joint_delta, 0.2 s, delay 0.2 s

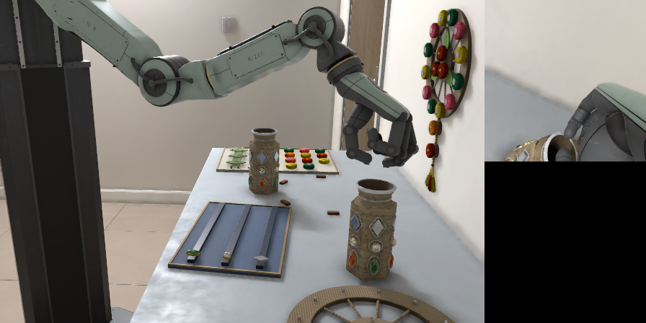R joints -34 49 66 -9 -79 -2, 736 414 194, 7 -15 -99, 85 53 -2, 7, tips 22 38 129, 24 74 131, 8 53 89, -14 48 79. Torso joints 644. Camera 1261 -188 431, -82 50 -29, 52 85 1

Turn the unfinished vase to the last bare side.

R536501494564514555499t500500500i500500500m500500500r500500500
